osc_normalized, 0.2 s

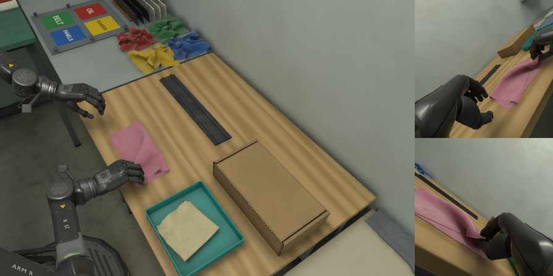R 416 -64 24, 66 0 -75, 75 0 66, 0, tips 16 47 121, 21 57 125, 4 55 124, -13 52 122, -28 54 110. L 397 193 89, 40 -23 -89, -77 43 -46, 29, tips 15 -25 125, 21 -69 126, 4 -69 125, -13 -70 122, -28 -71 109. Base. Camera 298 -649 841, 36 55 -76, 84 -54 0

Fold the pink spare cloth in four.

[0.003, -0.018, -0.009, -0.007, 0.041, 0.000, 1.00, 0.000, 0.000, 0.000, 0.000, 0.000, 0.000, 0.000, 0.000, 0.000, 0.000, 0.000, 0.000, 0.000, 0.000, 0.000, 0.073, -0.151, -0.055, 0.009, 0.018, -0.038, 0.40, 0.000, 0.000, 0.000, 0.000, 0.007, 0.000, 0.000, 0.000, 0.000, 0.000, 0.000, 0.000, 0.000, 0.000, 0.000, 0.000, 0.000, 0.000]
